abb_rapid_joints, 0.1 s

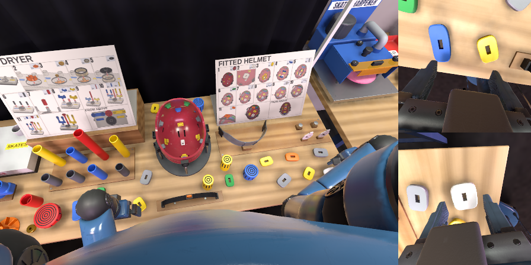R joints 65 9 100 0 -109 16, 255 -584 55, 0 0 -100, -99 -16 0, 64. L joints 11 -36 140 0 -104 -11, 209 241 63, 0 0 -100, 0 -100 0, 94. Torso joints 677. Base. Head -8 61. Camera 95 -9 805, 48 -7 -88, -14 -99 0
T_ROB_R: MoveAbsJ [64.6,9.2,99.9,-0.1,-108.9,16.2], vmax, fine, tool0;
T_ROB_R: g_MoveTo 64.0;
T_ROB_L: MoveAbsJ [11.3,-36.5,140.2,0.0,-103.7,-11.2], vmax, fine, tool0;
T_ROB_L: g_MoveTo 94.0;
Set_torso [677.0];
Set_base [0.0,0.0,0.0];
Set_head [-8.0,61.2];

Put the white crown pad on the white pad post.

T_ROB_R: MoveAbsJ [64.5,8.6,96.4,-0.1,-105.0,16.6], vmax, fine, tool0;
T_ROB_L: MoveAbsJ [11.2,-36.4,140.2,0.0,-103.7,-11.2], vmax, fine, tool0;
